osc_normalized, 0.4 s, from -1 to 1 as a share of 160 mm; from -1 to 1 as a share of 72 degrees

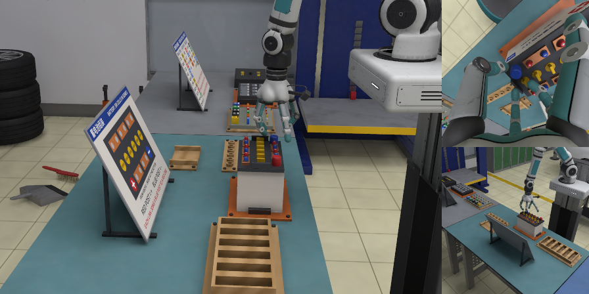R 336 -211 183, 0 0 -100, 100 -9 0, 49, tips 0 -33 147, 104 -34 136, 19 26 146, -19 26 147, -105 -34 136. Base. Camera 555 1309 684, -4 -94 -34, -100 4 1

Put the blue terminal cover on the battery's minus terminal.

[-0.021, -0.395, 0.376, 0.000, 0.000, 0.000, 0.24, 0.000, -0.010, -0.004, 0.018, -0.007, -0.014, 0.000, 0.000, 0.000, 0.000, 0.000, 0.000, 0.000, 0.000, 0.000, 0.000, 0.000, 0.000]
